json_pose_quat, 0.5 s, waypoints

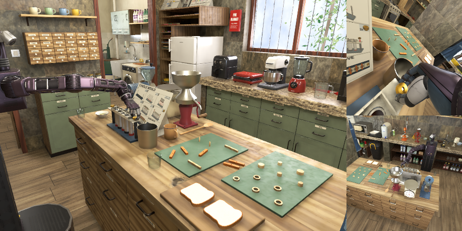R 628 -431 1049, 0 0 -100, 26 -96 0, 22, tips 12 19 104, 20 54 106, 4 54 106, -8 36 47, -18 35 43. Base. Camera 3 -1658 1537, 56 76 -33, 80 -60 -1
{"arm": {"position": [0.628, -0.431, 1.049], "rotation": [0.001, 0.991, 0.133, 0.001], "gripper": 0.022, "thumb": [0.012, 0.019, 0.104], "index": [0.020, 0.054, 0.106], "middle": [0.004, 0.054, 0.106], "ring": [-0.008, 0.036, 0.047], "little": [-0.018, 0.035, 0.043]}, "base": [0.000, 0.000, 0.000]}

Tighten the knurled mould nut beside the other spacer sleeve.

{"arm": {"position": [0.629, -0.429, 1.049], "rotation": [0.000, 0.886, 0.464, -0.001], "gripper": 0.031, "thumb": [0.013, 0.018, 0.104], "index": [0.020, 0.061, 0.106], "middle": [0.005, 0.061, 0.105], "ring": [-0.008, 0.034, 0.052], "little": [-0.018, 0.034, 0.047]}}
